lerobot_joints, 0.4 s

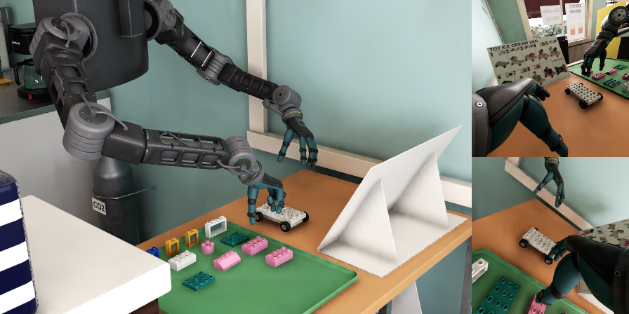R joints 54 41 -79 85 85 -43 -37, 539 -115 76, 1 0 -100, 35 94 0, 76, tips 15 1 124, 24 92 125, 6 93 125, -10 40 66. L joints 14 50 -32 98 83 -41 -13, 509 202 108, -8 -44 -90, -86 48 -16, 96, tips 15 12 123, 21 -106 124, 4 -106 125, -13 -107 122. Torso joints 472. Base. Camera 1084 -1497 776, -39 86 -34, 92 40 -3
{"right_j1.pos": 53.9, "right_j2.pos": 40.8, "right_j3.pos": -78.7, "right_j4.pos": 85.1, "right_j5.pos": 85.4, "right_j6.pos": -42.5, "right_j7.pos": -36.6, "right_grip.pos": 79, "right_thumb_x.pos": 14.8, "right_thumb_y.pos": 1.2, "right_thumb_z.pos": 124.3, "right_index_x.pos": 24.1, "right_index_y.pos": 92.2, "right_index_z.pos": 125.3, "right_middle_x.pos": 6.2, "right_middle_y.pos": 92.5, "right_middle_z.pos": 125.1, "right_ring_x.pos": -10.1, "right_ring_y.pos": 40.3, "right_ring_z.pos": 66.1, "left_j1.pos": 14.1, "left_j2.pos": 49.5, "left_j3.pos": -32.4, "left_j4.pos": 97.9, "left_j5.pos": 82.8, "left_j6.pos": -40.8, "left_j7.pos": -12.7, "left_grip.pos": 100, "left_thumb_x.pos": 15.1, "left_thumb_y.pos": 12.0, "left_thumb_z.pos": 123.1, "left_index_x.pos": 21.1, "left_index_y.pos": -105.7, "left_index_z.pos": 124.2, "left_middle_x.pos": 4.0, "left_middle_y.pos": -106.2, "left_middle_z.pos": 125.3, "left_ring_x.pos": -12.5, "left_ring_y.pos": -106.9, "left_ring_z.pos": 121.5, "t1.pos": 471.5, "forward.pos": 0.0, "left.pos": 0.0, "turn_left.pos": 0.0}

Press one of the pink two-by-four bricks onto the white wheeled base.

{"right_j1.pos": 51.2, "right_j2.pos": 46.7, "right_j3.pos": -75.3, "right_j4.pos": 84.6, "right_j5.pos": 92.0, "right_j6.pos": -44.0, "right_j7.pos": -46.4, "right_grip.pos": 79, "right_thumb_x.pos": 15.5, "right_thumb_y.pos": 0.7, "right_thumb_z.pos": 124.4, "right_index_x.pos": 24.1, "right_index_y.pos": 92.0, "right_index_z.pos": 125.3, "right_middle_x.pos": 6.2, "right_middle_y.pos": 92.6, "right_middle_z.pos": 125.0, "right_ring_x.pos": -10.2, "right_ring_y.pos": 40.0, "right_ring_z.pos": 65.6, "left_j1.pos": 14.1, "left_j2.pos": 49.5, "left_j3.pos": -32.4, "left_j4.pos": 97.9, "left_j5.pos": 82.9, "left_j6.pos": -40.9, "left_j7.pos": -12.7, "left_grip.pos": 100, "left_thumb_x.pos": 15.1, "left_thumb_y.pos": 12.0, "left_thumb_z.pos": 123.1, "left_index_x.pos": 21.1, "left_index_y.pos": -105.7, "left_index_z.pos": 124.2, "left_middle_x.pos": 4.0, "left_middle_y.pos": -106.2, "left_middle_z.pos": 125.3, "left_ring_x.pos": -12.5, "left_ring_y.pos": -106.9, "left_ring_z.pos": 121.5, "t1.pos": 471.5, "forward.pos": 0.0, "left.pos": 0.0, "turn_left.pos": 0.0}
